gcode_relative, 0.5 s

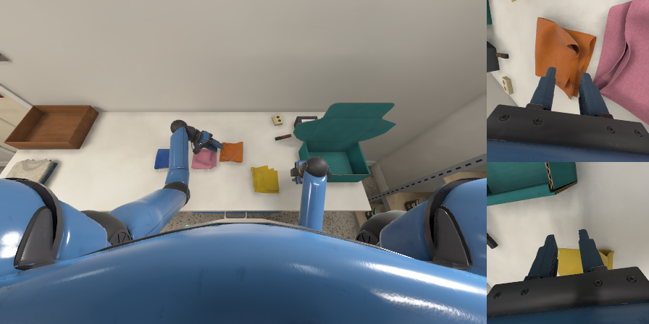R 390 -248 81, 27 0 -96, -96 0 -27, 34. L 563 138 53, 0 -68 -74, 0 74 -68, 36. Base. Head 0 63. Camera 94 0 801, 46 0 -89, 0 -100 0

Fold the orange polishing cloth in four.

T2 G91 G1 X-2.7 Y7.1 Z29.7 A13.1 B-0.1 C0.1 S36.3
